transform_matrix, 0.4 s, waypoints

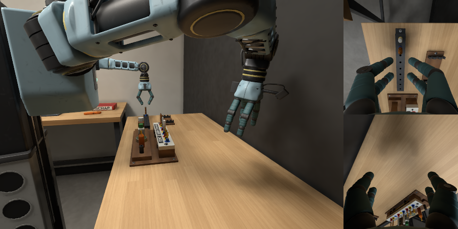R 507 -277 152, -6 12 -99, -91 -41 0, 110, tips 19 -63 131, 19 63 131, -19 63 131, -19 -63 131. L 421 428 117, 0 -2 -100, 96 -28 0, 30, tips 19 23 131, 19 -23 131, -19 -23 131, -19 22 131. Base. Camera 105 -625 309, 42 87 -25, 90 -43 -1
right matrix: 0.404 -0.913 -0.059 0.507 -0.904 -0.408 0.124 -0.277 -0.137 0.003 -0.991 0.152; gripper: 0.110; thumb: 0.019 -0.063 0.131; index: 0.019 0.063 0.131; middle: -0.019 0.063 0.131; ring: -0.019 -0.063 0.131
left matrix: 0.275 0.961 -0.004 0.421 0.961 -0.275 -0.016 0.428 -0.017 0.000 -1.000 0.117; gripper: 0.030; thumb: 0.019 0.023 0.131; index: 0.019 -0.023 0.131; middle: -0.019 -0.023 0.131; ring: -0.019 0.022 0.131
base: 0.000 0.000 0.000

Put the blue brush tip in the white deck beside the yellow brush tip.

right matrix: 0.412 -0.909 -0.060 0.507 -0.901 -0.416 0.125 -0.278 -0.138 0.002 -0.990 0.151; thumb: 0.019 -0.062 0.131; ring: -0.019 -0.064 0.131
left matrix: 0.266 0.964 -0.001 0.422 0.964 -0.266 0.000 0.437 -0.001 -0.001 -1.000 0.096; thumb: 0.019 0.024 0.132; index: 0.019 -0.024 0.132
